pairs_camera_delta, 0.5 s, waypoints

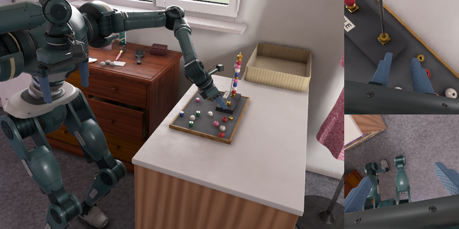R -278 -66 820, -5 85 52, -57 40 -72, 110. L 209 -45 1292, 60 61 52, 20 51 -84, 33. Base. Camera 685, 5 -85 -52

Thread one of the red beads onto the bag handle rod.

R: position x=+0 y=+1 z=+0 | L: position x=-2 y=+32 z=-51 rotation rx=+0.2 ry=-0.1 rz=+0.1 | base forward=+0 left=+0 turn_left=+0.0
